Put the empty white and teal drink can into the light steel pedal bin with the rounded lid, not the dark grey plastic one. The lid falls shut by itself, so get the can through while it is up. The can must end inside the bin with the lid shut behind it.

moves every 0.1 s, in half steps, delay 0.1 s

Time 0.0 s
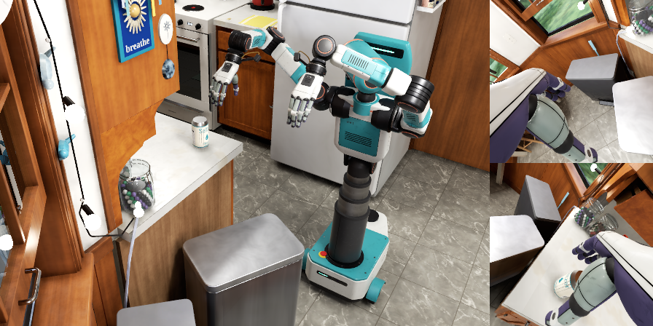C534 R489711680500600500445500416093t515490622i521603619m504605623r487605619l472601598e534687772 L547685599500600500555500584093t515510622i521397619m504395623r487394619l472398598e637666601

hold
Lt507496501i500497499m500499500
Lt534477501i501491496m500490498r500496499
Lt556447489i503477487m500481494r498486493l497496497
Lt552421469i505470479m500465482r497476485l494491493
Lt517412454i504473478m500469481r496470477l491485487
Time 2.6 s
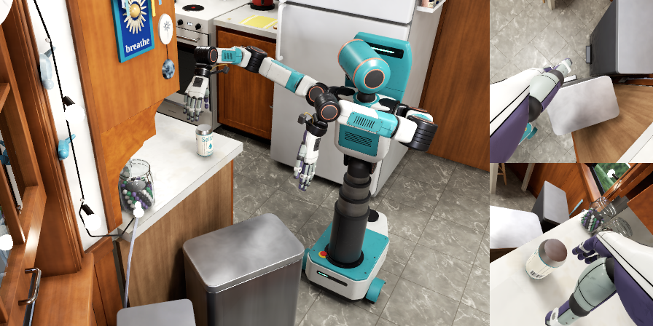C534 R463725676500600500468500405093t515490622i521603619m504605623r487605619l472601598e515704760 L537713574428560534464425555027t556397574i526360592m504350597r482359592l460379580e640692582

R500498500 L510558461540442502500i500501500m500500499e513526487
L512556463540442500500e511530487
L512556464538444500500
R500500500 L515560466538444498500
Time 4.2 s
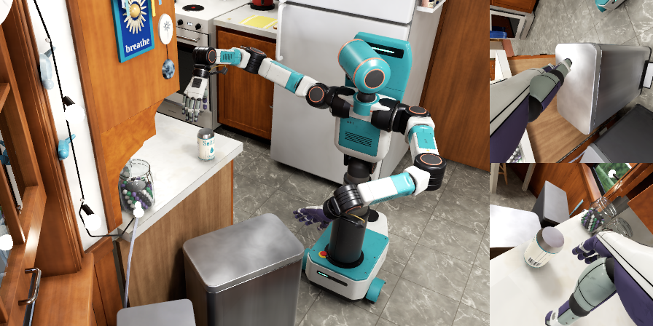C534 R461725676500600500469500405093t515490622i521603619m504605623r487605619l472601598e515704759 L555769546444576468508467406027t556397574i526360592m504349596r482359592l460379580e652722574

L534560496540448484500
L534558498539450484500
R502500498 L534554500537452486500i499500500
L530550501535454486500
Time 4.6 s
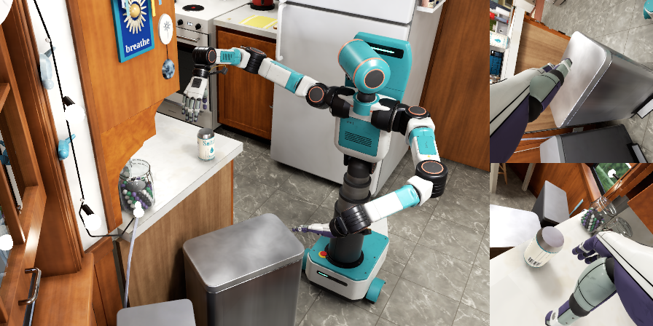C534 R461725676500600500469500405093t515490622i521603619m504605623r487605619l472601598e515704759 L563785545469592478548495412027t556397574i527360592m504349596r482359592l460379580e655728573

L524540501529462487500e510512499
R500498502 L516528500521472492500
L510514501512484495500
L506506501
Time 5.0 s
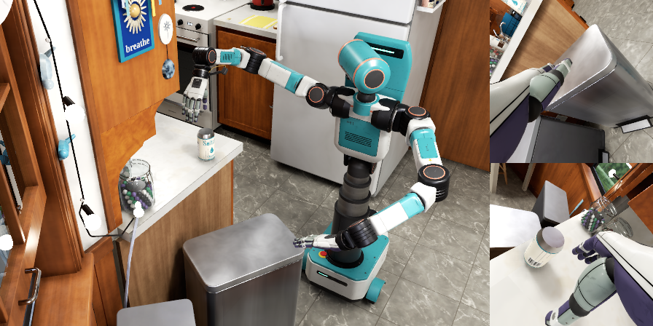C534 R461726676500600500469500405093t515490622i521603619m504605623r487605619l472601598e515705759 L569794546482598492571507430027t556397574i526360592m504349596r482359592l460379580e658732573

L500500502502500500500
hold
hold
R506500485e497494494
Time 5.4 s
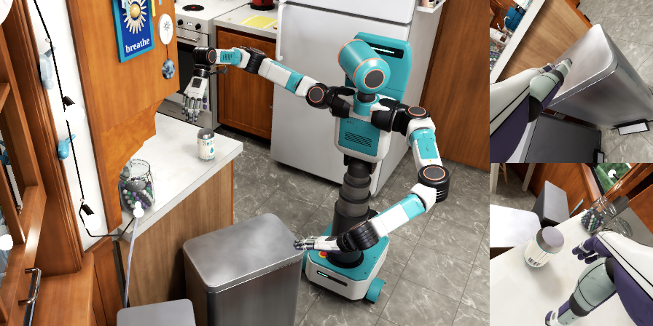C534 R461725676500600500469500405093t515490622i521603619m504605623r487605619l472601598e515705759 L570795546483598494573508433027t556397574i526360592m504349596r482359592l460379580e658733573

R516498460e492488483
R523496435e491468471
R529496416e494444458
R529496416
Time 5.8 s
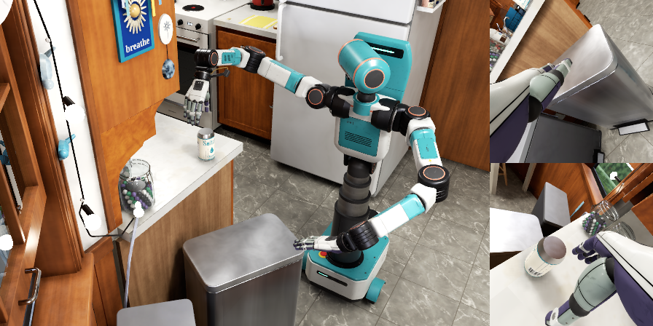C534 R464725668500600500469500405093t515490622i521603619m504605623r487605619l472601598e513701756 L570795546483598494573508432027t556397574i526360592m504349596r482359592l460379580e658732573

R525498431
R516498458
R508496483
hold
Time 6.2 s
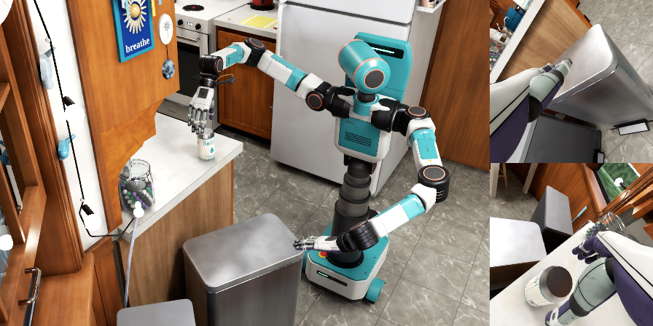C534 R469725653500600501469501405093t515490622i521603619m504605623r487605619l472602598e513690747 L570795546483598494573508432027t556397574i526360592m504349596r482359592l460379580e658732573

hold
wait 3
R500498502
R500498504
hold
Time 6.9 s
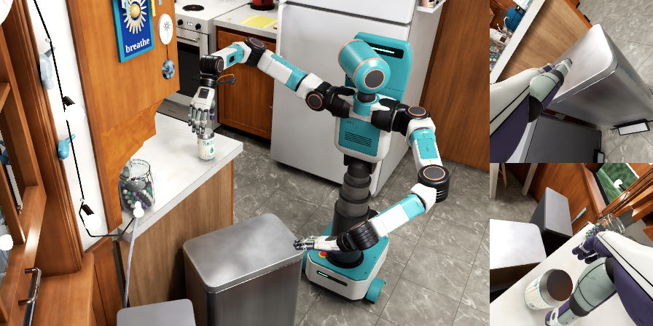C534 R470725653500600500469500405093t515490622i521603619m504605623r487605619l472602598e513690747 L570795546483598494573508432027t556397574i526360592m504349596r482359592l460379580e658732573

hold
hold
R500526500t500503500i500497501m500497500r500497500l500498501 L500528500
R500552502t500507500i500494502m500493500r500493500l500495503 L496558498
